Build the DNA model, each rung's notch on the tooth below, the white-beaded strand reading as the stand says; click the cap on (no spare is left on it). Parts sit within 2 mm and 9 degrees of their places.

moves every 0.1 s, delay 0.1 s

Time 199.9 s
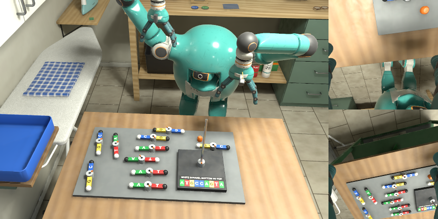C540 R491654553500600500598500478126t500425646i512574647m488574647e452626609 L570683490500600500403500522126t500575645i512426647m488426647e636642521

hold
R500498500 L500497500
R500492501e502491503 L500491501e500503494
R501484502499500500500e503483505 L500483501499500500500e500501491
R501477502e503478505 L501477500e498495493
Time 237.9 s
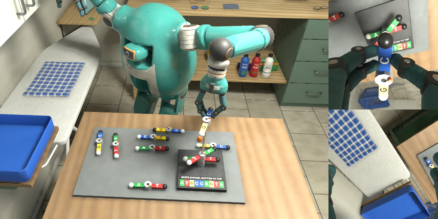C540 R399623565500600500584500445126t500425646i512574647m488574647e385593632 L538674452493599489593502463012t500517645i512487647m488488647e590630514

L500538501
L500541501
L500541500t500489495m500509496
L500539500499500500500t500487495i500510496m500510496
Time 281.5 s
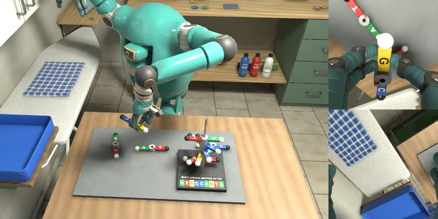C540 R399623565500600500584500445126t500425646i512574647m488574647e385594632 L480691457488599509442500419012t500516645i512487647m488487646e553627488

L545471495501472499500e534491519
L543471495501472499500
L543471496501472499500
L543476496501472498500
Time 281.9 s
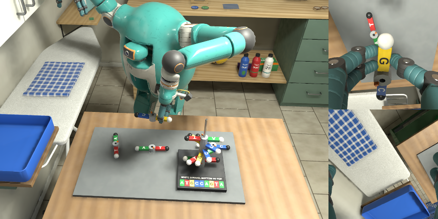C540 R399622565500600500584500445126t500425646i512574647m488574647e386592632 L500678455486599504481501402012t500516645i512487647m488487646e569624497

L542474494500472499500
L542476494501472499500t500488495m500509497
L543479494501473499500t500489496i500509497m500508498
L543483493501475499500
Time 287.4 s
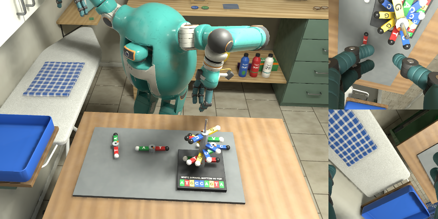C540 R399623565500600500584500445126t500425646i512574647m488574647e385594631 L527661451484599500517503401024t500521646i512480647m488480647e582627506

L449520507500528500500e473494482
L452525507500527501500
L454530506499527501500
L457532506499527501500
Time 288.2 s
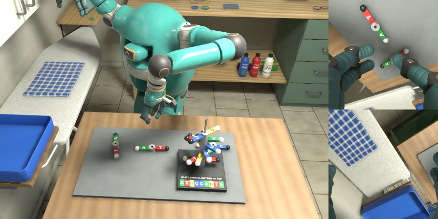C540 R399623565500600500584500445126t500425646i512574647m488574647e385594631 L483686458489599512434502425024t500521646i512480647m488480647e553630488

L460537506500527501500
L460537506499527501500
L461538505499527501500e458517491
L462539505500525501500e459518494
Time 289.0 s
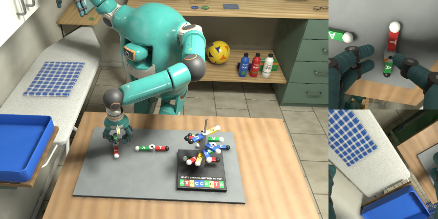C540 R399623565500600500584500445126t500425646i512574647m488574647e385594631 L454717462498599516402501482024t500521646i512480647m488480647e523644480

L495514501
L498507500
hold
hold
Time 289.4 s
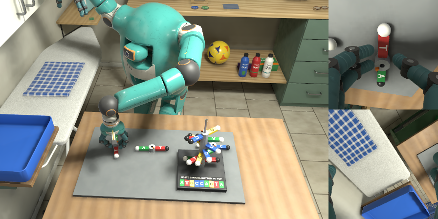C540 R399623565500600500584500445126t500425646i512574647m488574647e385594632 L450724462497599516401500484024t500521646i512480647m488480647e519648480

hold
L500505500
L500512500
L500516500
L500516500
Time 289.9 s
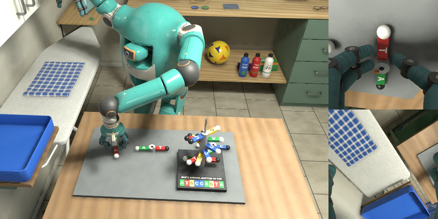C540 R399623565500600500584500445126t500425646i512574647m488574647e385594631 L450726462497599516401500484024t500521646i512480647m488480647e519650480

L500512500
L500507500
L500503500
hold
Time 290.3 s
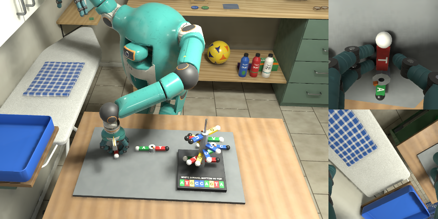C540 R399623565500600500584500445126t500425646i512574647m488574647e385594631 L450731462497599516401500484024t500521646i512480647m488480647e519652480

L500501500
hold
Lt500496500i500504500m500504500
Lt500495500i500505500m500505500
Lt500495500m500505500
Lt500495500i500505500m500505500
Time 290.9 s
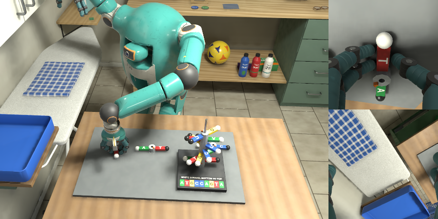C540 R399623565500600500584500445126t500425646i512574647m488574647e385594631 L450731463498599516401500484019t500519646i512481647m488483647e519652480

Lt500495500i500506500m500505500
Lt500500499m500500499
Lt500501499i500507499m500500499
Li500508499
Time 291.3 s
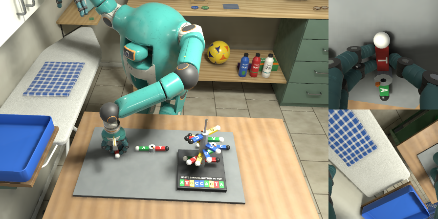C540 R399623565500600500584500445126t500425646i512574647m488574647e385594631 L450731462498599516401500484015t500516646i512482648m488485647e519652480

hold
Li500508499
Li500509499
hold
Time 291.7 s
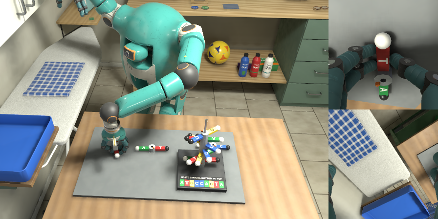C540 R399623565500600500584500445126t500425646i512574647m488574647e385594631 L451731462498599516401501484016t500517645i512483648m488484647e519652480

Li500510498
Li500510498
Li500505498
Lt500494498i500509497m500505499
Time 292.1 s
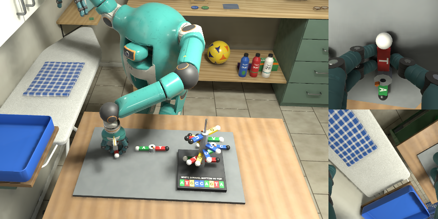C540 R399623565500600500584500445126t500425646i512574647m488574647e385594631 L451731462498599516401501484015t500517645i512485649m488485647e518652480

Lt500488496i500513495m500509497
Lt500485494i500516494m500511496
L499501500
L499494500i500516494m500511496
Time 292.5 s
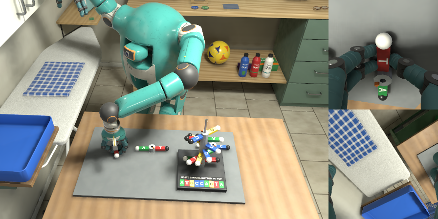C540 R399623565500600500584500445126t500425646i512574647m488574647e385594631 L450731462498599516401501484012t500515645i512485648m488486646e518652480

L500485500
L504476499t500491496i500511496m500507497
L510471497500498500500
L522467495500490500500
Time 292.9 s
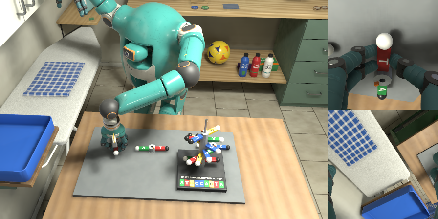C540 R399623565500600500584500445126t500425646i512574647m488574647e385594632 L451725462497599516401500484012t500515645i512487648m488486646e520649480

L533465493500481500500
L542466493500471500500
L545468494500464499500e550476509
L546468496501462499500e549477513
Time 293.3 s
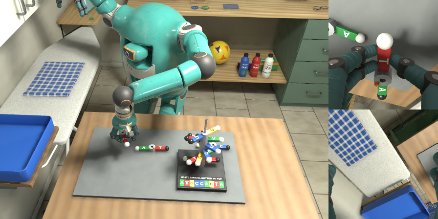C540 R399623565500600500584500445126t500425646i512574647m488574647e385594632 L464711459493599514409500458012t500516645i512487648m488486646e536640481

L545469497501462499500t500488495m500508497e546480516
L544469498501461499500t500487495i500513495m500509497
L543470499501461499500t500486494i500514494m500510496
L541469499501461499500
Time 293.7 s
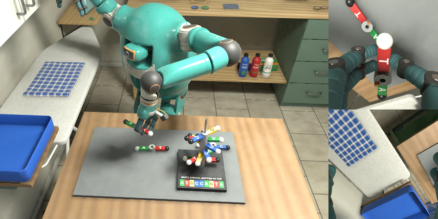C540 R399623565500600500584500445126t500425646i512574647m488574647e385594631 L486695458487599508454501411012t500516645i512487648m488486646e562630491

L539469499501461499500i500514495
L536469500501461499500
L535469500501462499500
L534470499501462499500
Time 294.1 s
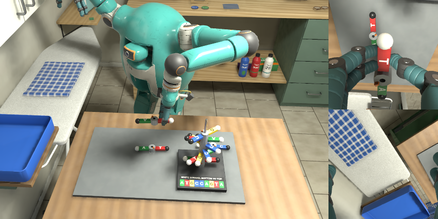C540 R399623565500600500584500445126t500425646i512574647m488574647e385594631 L501683458485599501504501400012t500516645i512487648m488487646e573628498

L533471499501461499500
L532472498501461499500
L533475496501461499500
L533479494501462500500
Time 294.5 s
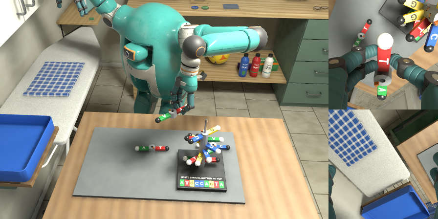C540 R399623565500600500584500445126t500425646i512574647m488574647e385594631 L516670457488599493559502419012t500516645i512487648m488487646e581627506

L533484492501465500500t500488495i500512496m500509497
L532490491501475500500t500490496i500510496m500507497
L529496491501485500500
L524501492500492500500
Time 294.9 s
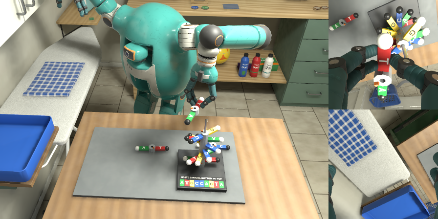C540 R399623565500600500584500445126t500425646i512574647m488574647e385594631 L530662454492599490590503457012t500516645i512487648m488486646e586628510

L517503494
L509503497500500499500
L502504499
hold
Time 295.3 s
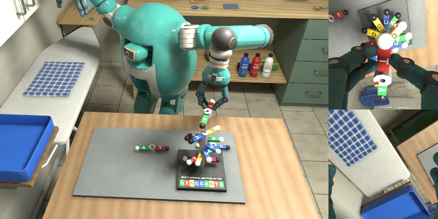C540 R399623565500600500584500445126t500425646i512574647m488574647e385594631 L538663451493599489593503464012t500516645i512487648m488486646e588629512

L500501500
hold
hold
L500503500500500502500
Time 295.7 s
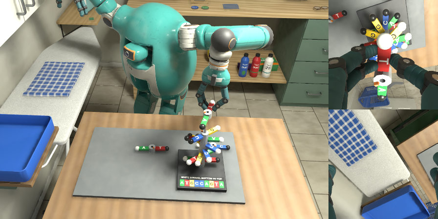C540 R399623565500600500584500445126t500425646i512574647m488574647e385594631 L538664451493599489593502463012t500516645i512487648m488486646e588629512

L500506500500499503500
L500508501
L500509501500500501500
L500509500
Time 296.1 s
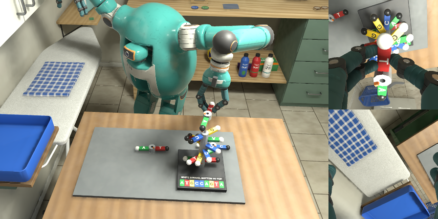C540 R399623565500600500584500445126t500425646i512574647m488574647e385594631 L538666452491599489593505464012t500516645i512487648m488486646e590630514

L500510500
L500513500
L500516500
L500520500
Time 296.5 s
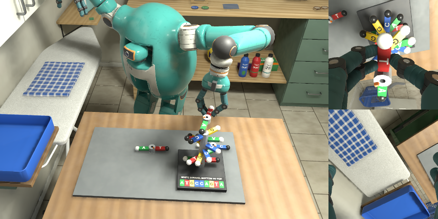C540 R399623565500600500584500445126t500425646i512574647m488574647e385594631 L538672451490599489593505464012t500516645i512487648m488486646e591630515

L500523501499500501500
L500519501
L500513500
L500509500
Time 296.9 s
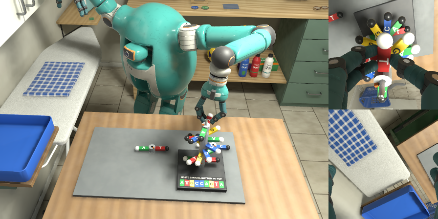C540 R399623565500600500584500445126t500425646i512574647m488574647e385594631 L538680452490599488593506464012t500516645i512487648m488486646e592631516

L500506500499500500500
L500503500
hold
hold
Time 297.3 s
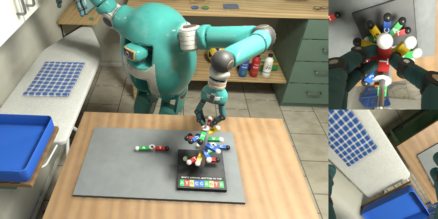C540 R399623565500600500584500445126t500425646i512574647m488574647e385594631 L538682452489599488593505464012t500516645i512487648m488486646e592631517

Lt500495498i500505498m500504499
Lt500501500i500501500m500501500
Lt500501500i500499500m500498500
Lt500502500i500497500m500497500
Lt500503500i500496500m500496500
Lt500503500
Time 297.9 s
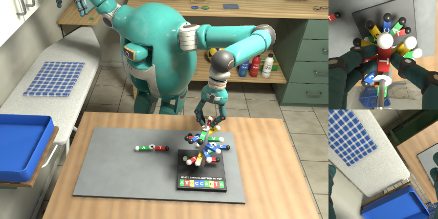C540 R399623565500600500584500445126t500425646i512574647m488574647e385594631 L538682452489599488593505464016t500518645i512485648m488485646e592631517

Lt500502500i500494499
Li500496499m500498500
L501496501i500498499
L502489503
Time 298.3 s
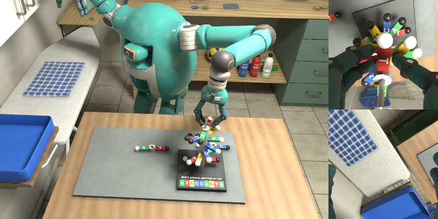C540 R399623565500600500584500445126t500425646i512574647m488574647e385594631 L538682452489599488593505464023t500520645i512480647m488482646e592631517

L502484505
L502481507
L499482507500501500500
L493487507500503500500
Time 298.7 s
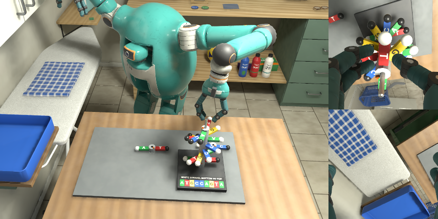C540 R399623565500600500584500445126t500425646i512574647m488574647e385594631 L539676454489599487593505464023t500520645i512480647m488481646e593631518

L484493507500506500500
L477497507500510499500
L473503508500515499500
L471512508500518499500
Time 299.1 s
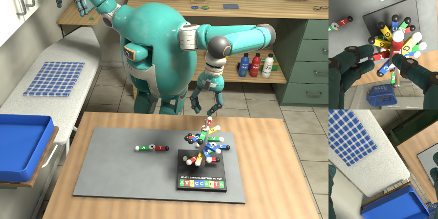C540 R399623565500600500584500445126t500425646i512574647m488574647e385594631 L533672457489599488589505455023t500520645i512480647m488481646e591630516

L469523508499521500500
L468532508499524500500
L469537508499526499500
L471540508499527499500
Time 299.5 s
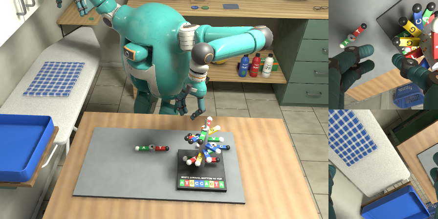C540 R399623565500600500584500445126t500425646i512574647m488574647e385594631 L518683461486599492568503426023t500520645i512480647m488481646e586630509

L472542508499528500500
L473543507499528500500
L474543506498527500500e482505483
L476542506498526501500
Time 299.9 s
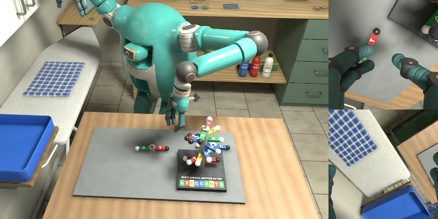C540 R399623565500600500584500445126t500425646i512574647m488574647e385594631 L507700464485599496536502407023t500520645i512480647m488481646e581632503

L479538505499522501500
L484534505499515500500
L489527503499508500500
L493521502500504500500
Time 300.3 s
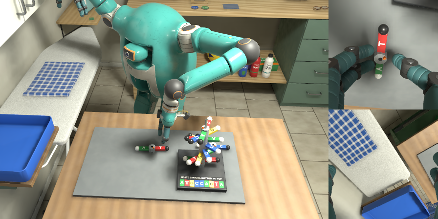C540 R399623565500600500584500445126t500425646i512574647m488574647e385594631 L498717466484599500504500400023t500520645i512480647m488481646e573636495

L496514501
hold
hold
hold
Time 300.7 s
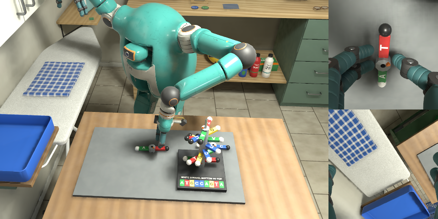C540 R399623565500600500584500445126t500425646i512574647m488574647e385594631 L495723467484599500501500400023t500520645i512480647m488481646e570638493

L500506500
L500512499
L500516499
L500516500
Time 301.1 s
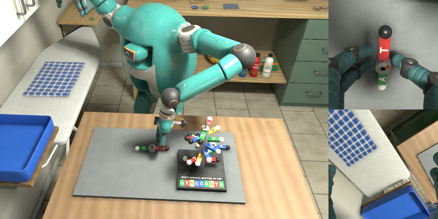C540 R399623565500600500584500445126t500425646i512574647m488574647e385594631 L496726467484599500501501400023t500520645i512480647m488481646e570639492

L500513500
L500507500
L500503500
hold
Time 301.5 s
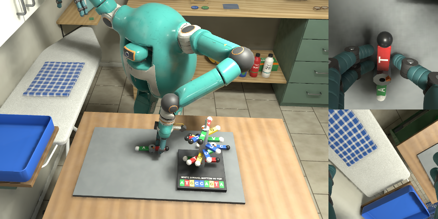C540 R399623565500600500584500445126t500425646i512574647m488574647e385594631 L495731467484599500501501400023t500520645i512480647m488481646e568641491

hold
Lt500499501i500502500m500501501
Lt500496500i500505500m500504500
hold
Lt500495500i500505500m500505500
Lt500495500i500506499m500505500
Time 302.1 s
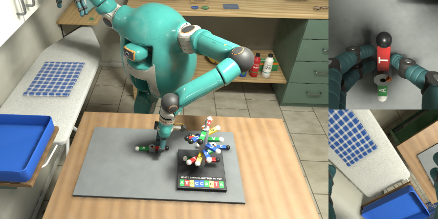C540 R399623565500600500584500445126t500425646i512574647m488574647e385594631 L495731467484599501501501400018t500517645i512481647m488484646e568641491

Li500506499m500505500
Lt500501500i500506500m500499500
Lt500496498i500505498m500504498
Lt500489496i500508497m500508497
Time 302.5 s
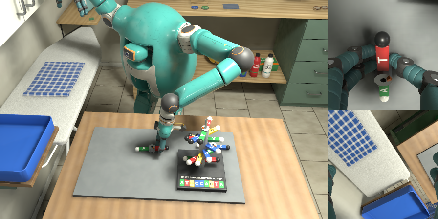C540 R399623565500600500584500445126t500425646i512574647m488574647e385594631 L495731467484599501501501400015t500516646i512483647m488485647e568641491

Lt500484493i500511495m500513495
Li500511496
L501495499
L501486500
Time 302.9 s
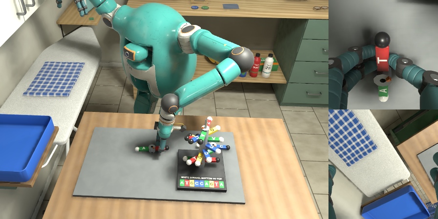C540 R399623565500600500584500445126t500425646i512574647m488574647e385594631 L496731467484599500501501400012t500514645i512484646m488486646e569641492

L502474499i500511496
L504466498
L509458496
L514453494
